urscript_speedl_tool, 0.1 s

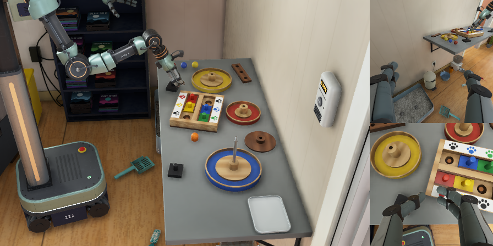R -20 1110 1667, 47 88 4, 10 -1 -99, 22, tips 0 -20 146, 12 19 147, -12 19 147. L -315 1075 2305, 81 34 -48, -53 8 -84, 126, tips 0 75 145, 12 -74 147, -12 -74 147. Base. Camera 1213, 0 63 78, 100 0 0

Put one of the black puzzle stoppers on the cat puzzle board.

speedl(in_tool([-0.044, -0.208, -0.027, 0.24, -0.02, -0.29]), a=5) # right
rq_move(212) # right
set_thumb([0.000, 0.000, 0.000]) # right
set_index([0.000, 0.000, 0.000]) # right
set_middle([0.000, 0.000, 0.000]) # right
speedl(in_tool([0.000, 0.000, 0.000, 0.00, 0.00, 0.00]), a=5) # left
rq_move(0) # left
set_thumb([0.000, 0.000, 0.000]) # left
set_index([0.000, 0.000, 0.000]) # left
set_middle([0.000, 0.000, 0.000]) # left
set_base([0.000, 0.000, 0.00])
